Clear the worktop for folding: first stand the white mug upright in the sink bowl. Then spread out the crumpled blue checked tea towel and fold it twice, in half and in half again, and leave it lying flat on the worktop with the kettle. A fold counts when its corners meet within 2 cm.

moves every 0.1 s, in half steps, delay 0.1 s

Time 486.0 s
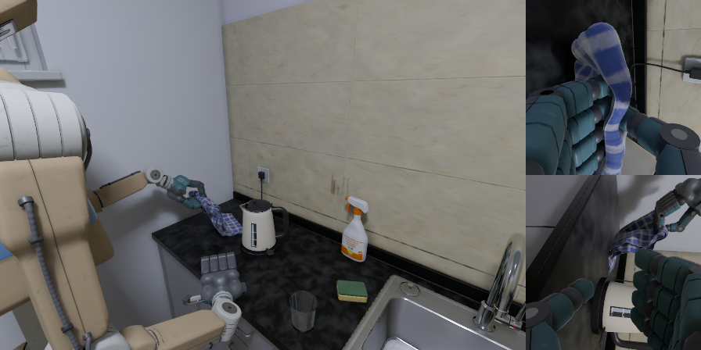C520 R457654436477518596495402517050t500461680i543536684m514536684r486536684l457536684e429598318 L419628532561564546552424539000t500514677i543492683m514492683r486492683l457492683e331589434

L506490501
L514482507
L524472515
L532466521
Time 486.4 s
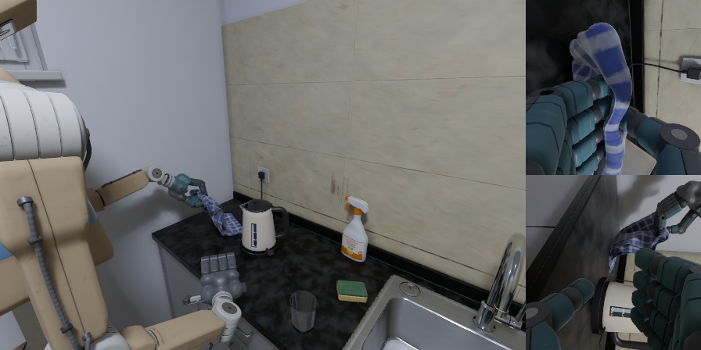C520 R457654436477518596495402517050t500461680i543536684m514536684r486536684l457536684e429598318 L422626534561564546552424539000t500514677i543492683m514492683r486492683l457492683e333587437

L537460524
L536458523
L534456522
L531456523
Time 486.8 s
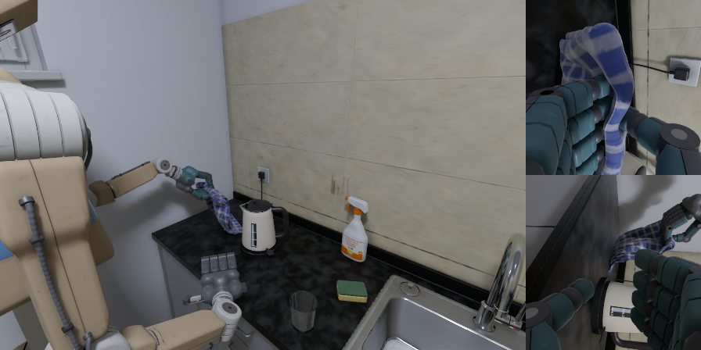C520 R457654436477518596495402517050t500461680i543536684m514536684r486536684l457536684e428598318 L430618540561564546552424539000t500514677i543492683m514492683r486492683l457492683e340583444

L528458519
L525458517
L524456515
L524456515
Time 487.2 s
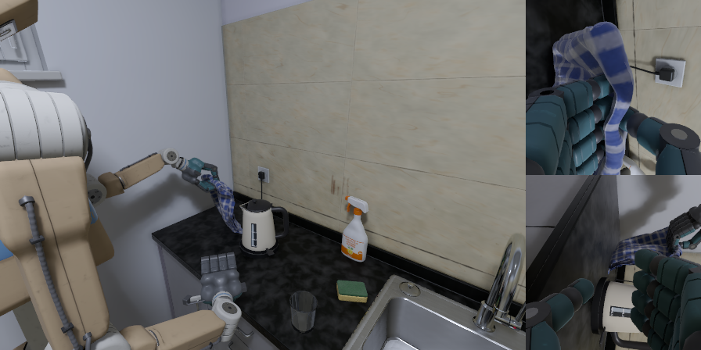C520 R457654436477518596495402517050t500461680i543536684m514536684r486536684l457536684e428598318 L436609545561564546552424539000t500514677i543492683m514492683r486492683l457492683e346578449

L522456514
L520456513
L516464508
L511474505
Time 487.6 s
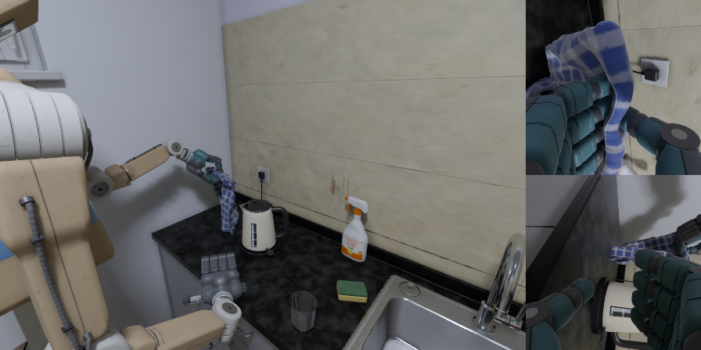C520 R457654436477518596496402517050t500461680i543536684m514536684r486536684l457536684e428598318 L441601548561565546552424539000t500514677i543492683m514492683r486492683l457492683e350573454

L504484500
hold
L499496497
hold
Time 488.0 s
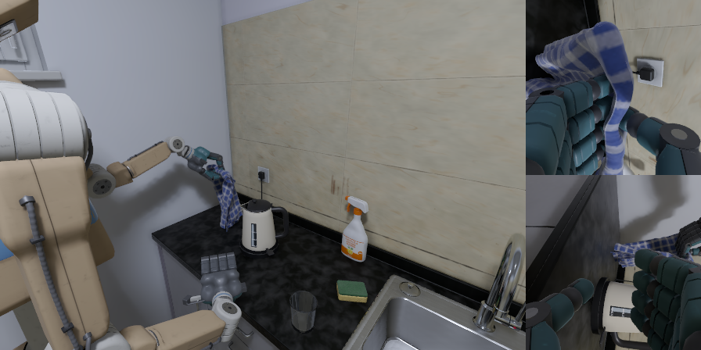C520 R457654436477518596496402517050t500461680i543536684m514536684r486536684l457536684e428598318 L442600549561565546552424539000t500514677i543492683m514492683r486492683l457492683e351573454

hold
hold
hold
hold
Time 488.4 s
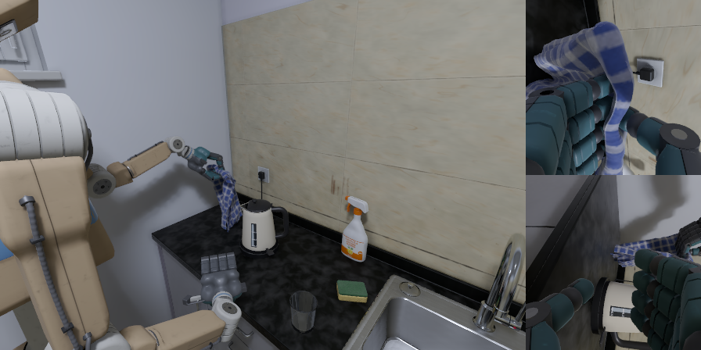C520 R457654436477518596496402517050t500461680i543536684m514536684r486536684l457536684e428598318 L442600549561564546552424539000t500514677i543492683m514492683r486492683l457492683e351573455

hold
L500496496
hold
hold
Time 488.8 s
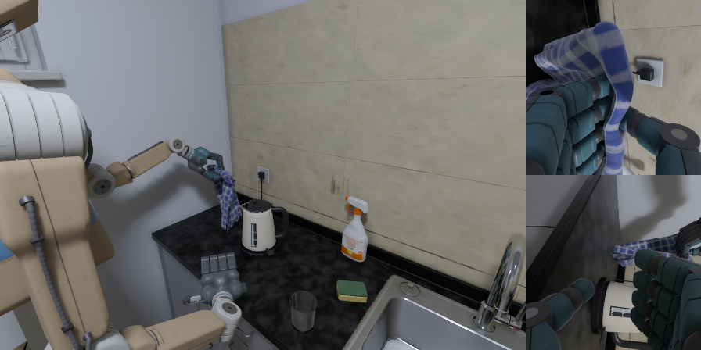C520 R457654436477518596496402517050t500461680i543536684m514536684r486536684l457536684e428598318 L442600549561564546552424539000t500514677i543492683m514492683r486492683l457492683e351573454

hold
hold
hold
hold
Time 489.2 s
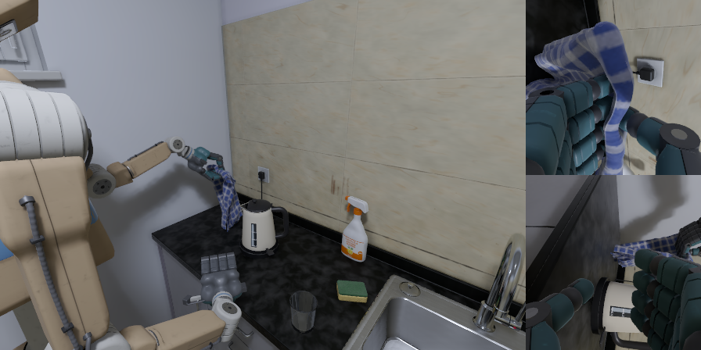C520 R457654436477518596495402517050t500461680i543536684m514536684r486536684l457536684e428598318 L442600549561564546552424539000t500514677i543492683m514492683r486492683l457492683e351573454

hold
hold
hold
hold
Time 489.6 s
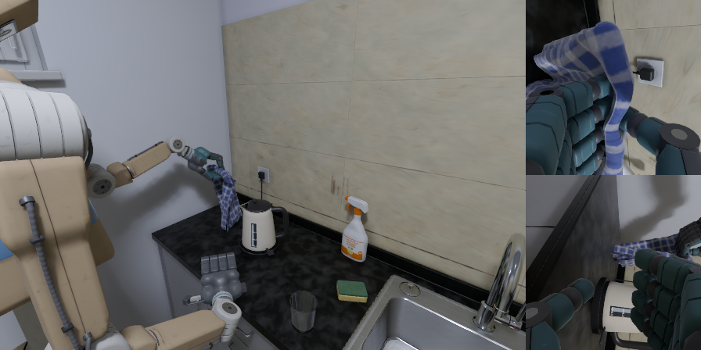C520 R457654436477518596496402517050t500461680i543536684m514536684r486536684l457536684e428598318 L442600549561564546552424539000t500514677i543492683m514492683r486492683l457492683e351573454

hold
hold
hold
hold
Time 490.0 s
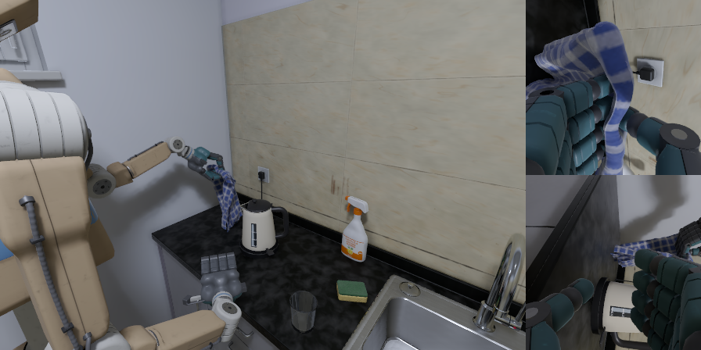C520 R457654436477518596496402517050t500461680i543536684m514536684r486536684l457536684e428598318 L442600549561564546552424539000t500514677i543492683m514492683r486492683l457492683e351573454

hold
hold
L509494500499500502500
L520494506
L537494512498500504500
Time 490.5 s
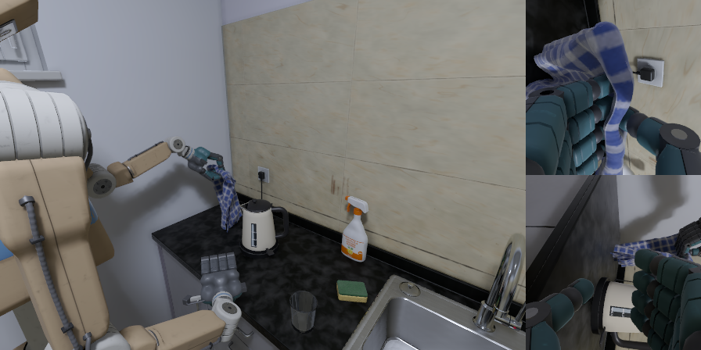C520 R457654436477518596495402517050t500461680i543536684m514536684r486536684l457536684e428598318 L443599550561565546552424539000t500514677i543492683m514492683r486492683l457492683e353571456

L548494516495500504500
L552490517495500504500
L548490516497500505500
L537490510498500504500
